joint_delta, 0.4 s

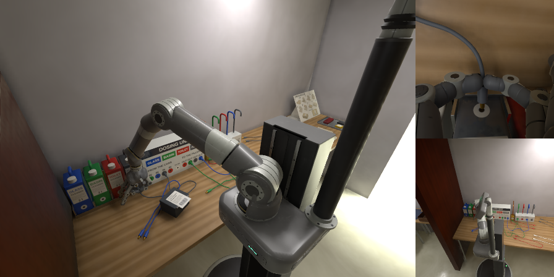R joints 68 62 -1 77 -4 41 -86, 320 -620 43, 8 -7 -99, 100 3 8, 0, tips 0 -15 157, 30 99 175, 0 8 160, -30 95 176. Torso joints 861. Base. Camera 448 278 841, -50 -72 -48, -82 58 -1

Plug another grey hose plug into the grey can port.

R501522495457491533497500t500516490i500500500m500474481r500501500 B500500500
